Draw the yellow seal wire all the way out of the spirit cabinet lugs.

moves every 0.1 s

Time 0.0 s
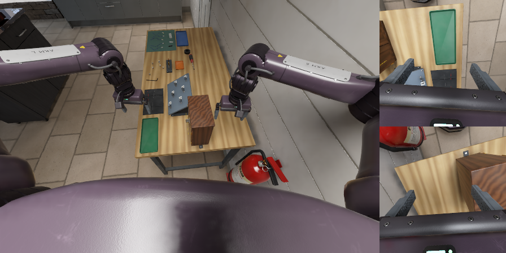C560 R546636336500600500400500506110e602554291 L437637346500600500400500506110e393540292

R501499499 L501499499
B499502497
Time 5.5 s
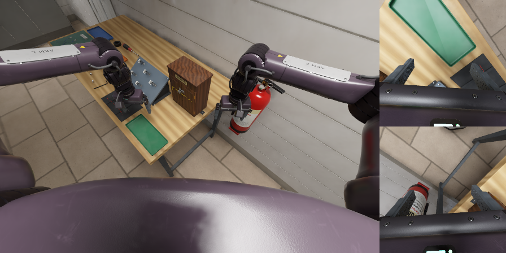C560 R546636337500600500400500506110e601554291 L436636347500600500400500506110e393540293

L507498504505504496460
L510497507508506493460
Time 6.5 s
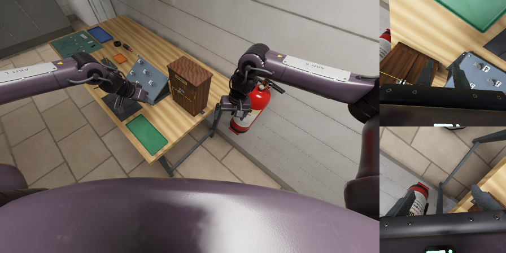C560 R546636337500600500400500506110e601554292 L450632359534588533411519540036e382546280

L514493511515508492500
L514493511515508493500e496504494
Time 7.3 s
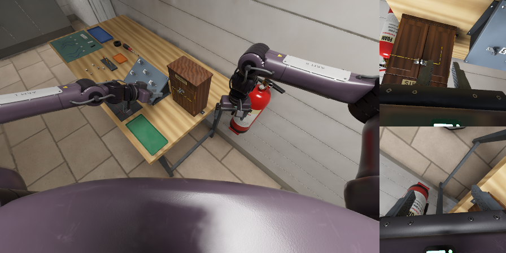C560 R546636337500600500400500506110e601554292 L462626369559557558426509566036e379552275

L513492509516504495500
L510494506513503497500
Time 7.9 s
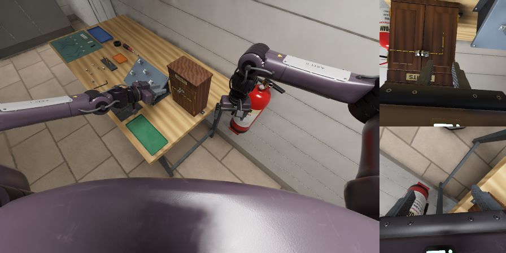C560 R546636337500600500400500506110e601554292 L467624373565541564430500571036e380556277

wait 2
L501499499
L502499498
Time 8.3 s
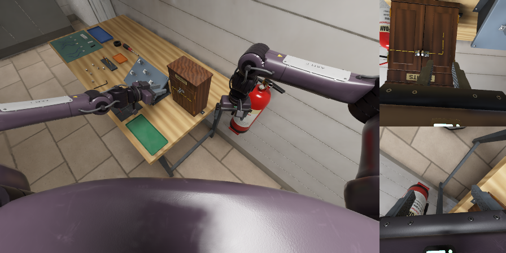C560 R546636337500600500400500506110e601554292 L467624373565541564430500571036e380556277

hold
hold
hold
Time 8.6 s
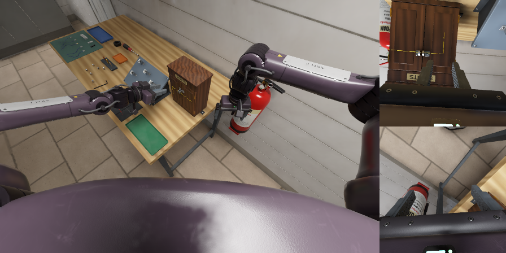C560 R546636337500600500400500506110e601554292 L467624372565541564430500571036e380556277

L506506504
L512514510e514506520
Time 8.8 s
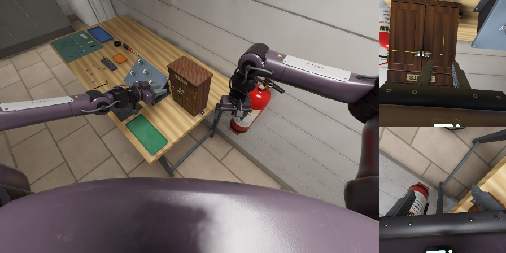C560 R546636337500600500400500506110e602554292 L468625374565541564430500571036e381556279

L517519515e520510526
L519520517e522512526
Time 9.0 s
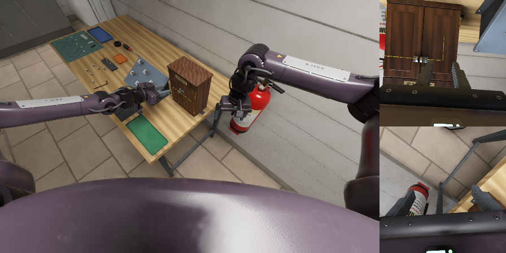C560 R546636337500600500400500506110e601554292 L471629377565541564430500571036e385559284

L516516513e520510522
L512510510e515510514
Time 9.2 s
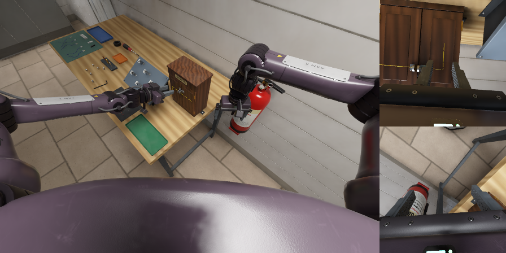C560 R546636336500600500400500506110e601554291 L475633380565541564430500571036e389560288

R500498498 L510506508e513507512
L508505507
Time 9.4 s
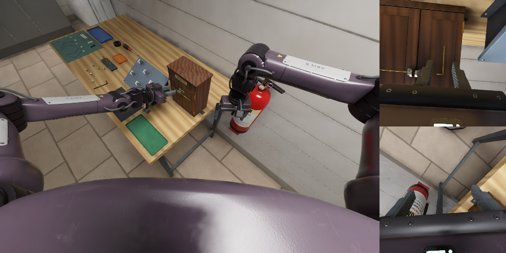C560 R546636336500600500400500506110e601554291 L477635382565541564430500571036e392562290

L505502504
hold
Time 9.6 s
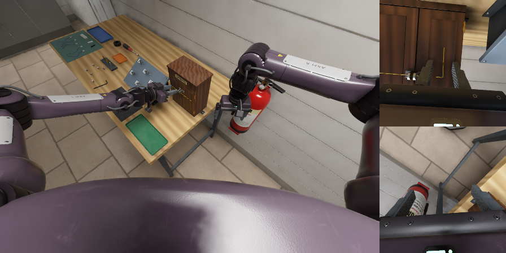C560 R546635337500600500400500506110e601553291 L479636384565541564430500571036e393562292

L500499499
L500499499500500500464
hold
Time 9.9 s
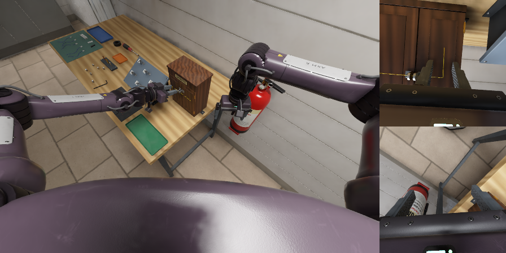C560 R546635337500600500400500506110e601553291 L479636384565541564430500571036e393563292

hold
hold
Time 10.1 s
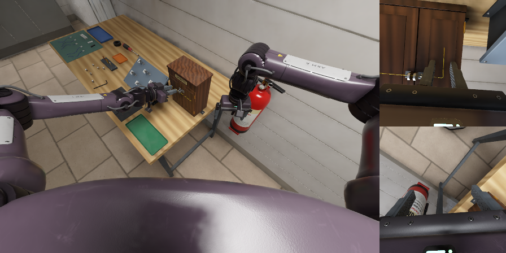C560 R546636337500600500400500506110e601553291 L479636384565541564430500571021e393563292

hold
hold
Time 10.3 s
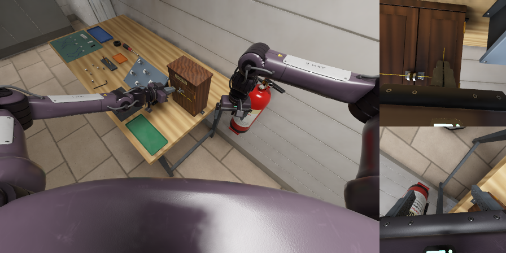C560 R546636337500600500400500506110e601553291 L479636384565541564430500571000e393563292

hold
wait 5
L499498499
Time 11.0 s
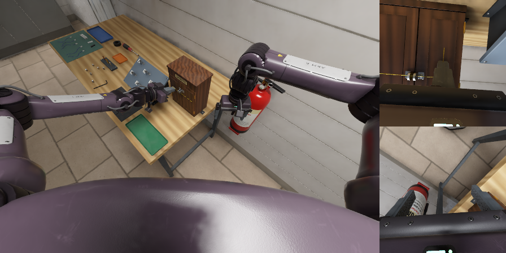C560 R546636337500600500400500506110e601553291 L479636384565541564430500571000e393563292

hold
hold
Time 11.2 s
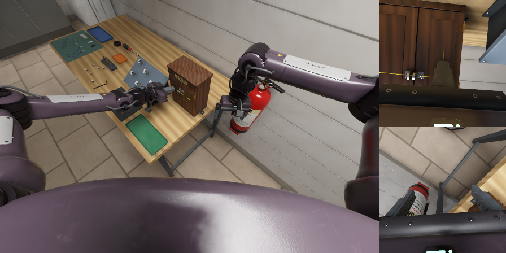C560 R546636337500600500400500506110e601553291 L478635384565541564430500571000e393562292

hold
L495499504
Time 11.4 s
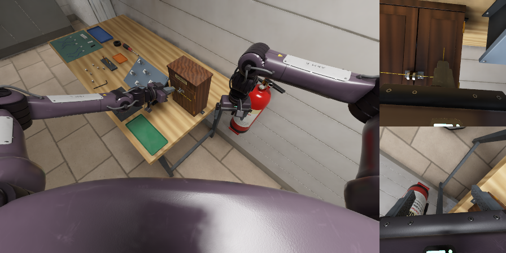C560 R546636337500600500400500506110e601553291 L478635384565541564430500571000e393562292

L489499510
L484499515
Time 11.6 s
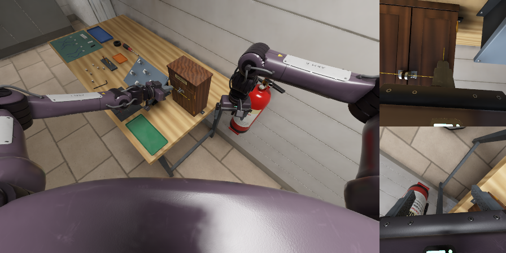C560 R546636337500600500400500506110e601553291 L475635387565541564430500571000e393562292

L481499519
L479499521
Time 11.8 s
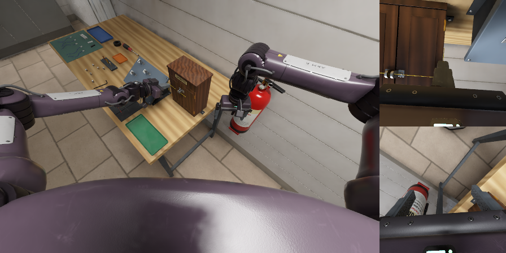C560 R546636337500600500400500506110e601553291 L470635392565541564430500571000e394563292

L479499521
L479499520
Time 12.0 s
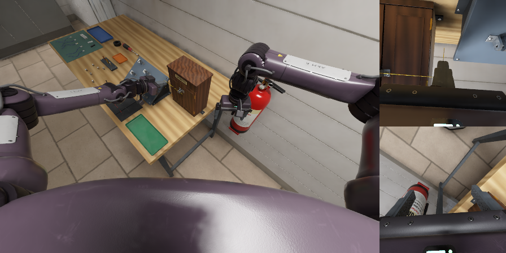C560 R546636337500600500400500506110e601553291 L466636397565541564430500571000e395564293

L480499519
L483499515
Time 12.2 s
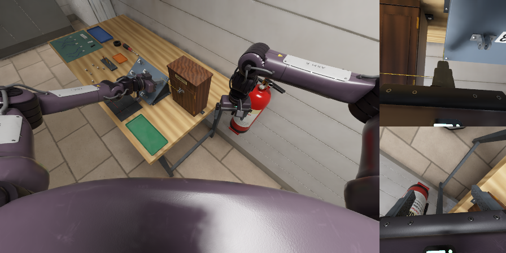C560 R546636336500600500400500506110e601553291 L461636401565541564430500571000e396564294

L489499510e510504508
L494499505e508501506
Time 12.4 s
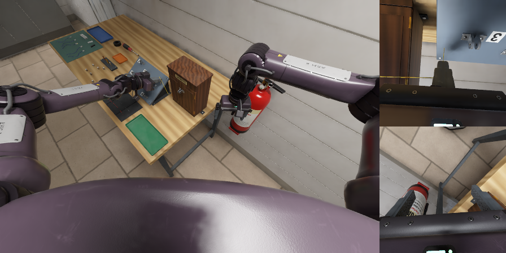C560 R546636336500600500400500506110e601554291 L459636404565541564430500571000e398565295

hold
hold
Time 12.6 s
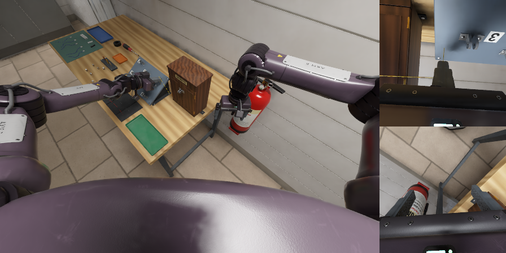C560 R546636336500600500400500506110e601554291 L459636404565541564430500571000e398565295

hold
hold
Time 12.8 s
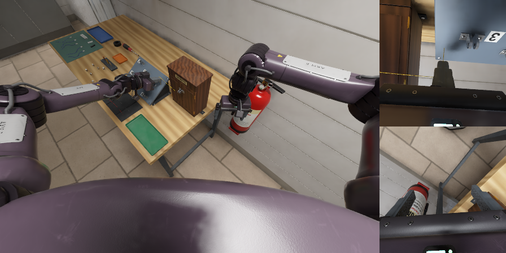C560 R546636336500600500400500506110e601554291 L459636404565541564430500571000e398565295

hold
hold
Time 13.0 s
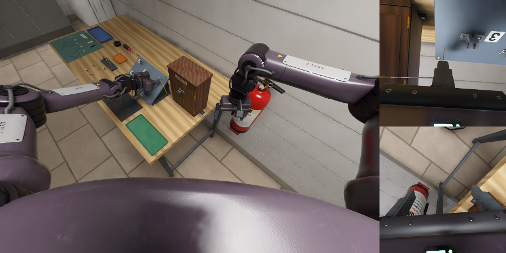C560 R546636336500600500400500506110e601554291 L459636404565541564430500571000e398565295

hold
hold
